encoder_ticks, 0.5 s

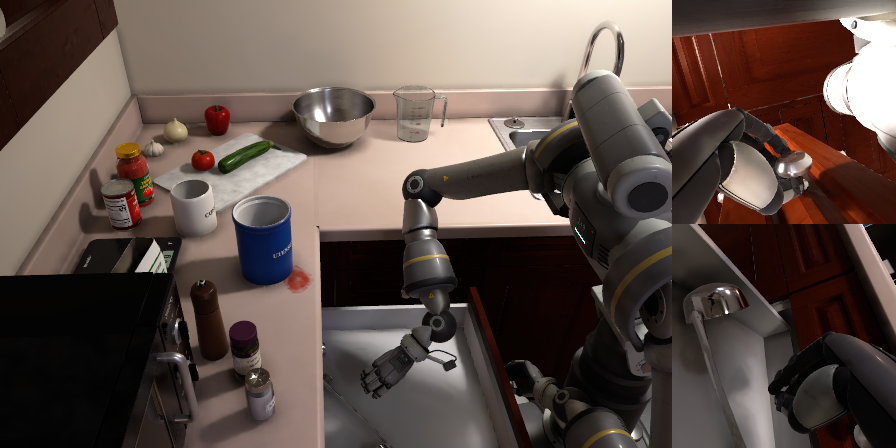R joints 82 27 -124 106 -17 -59 80, 530 -19 114, 48 -12 -87, 62 75 23, 0, tips 10 39 99, 19 46 105, 2 48 105, -11 49 102, -24 51 92. L joints 15 33 -87 106 -46 -18 -13, 210 -81 42, 70 -39 -60, 49 87 1, 12, tips 13 -27 103, 17 -58 106, 3 -44 105, -10 -43 100, -23 -48 92. Torso joints 217. Camera 644 739 1119, -3 -81 -59, -100 4 0
2979,2361,633,3257,1860,1374,2954,0,10,39,99,19,46,105,2,48,105,-11,49,102,-24,51,92,2216,2426,1056,3257,1527,1840,1896,12,13,-27,103,17,-58,106,3,-44,105,-10,-43,100,-23,-48,92,217

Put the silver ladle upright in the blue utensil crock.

2960,2398,681,3140,1912,1567,3077,32,11,17,103,19,61,107,2,60,106,-10,61,102,-23,61,92,2225,2426,1049,3256,1538,1842,1895,0,17,-58,88,17,-37,98,4,-38,101,-10,-45,101,-23,-48,92,217
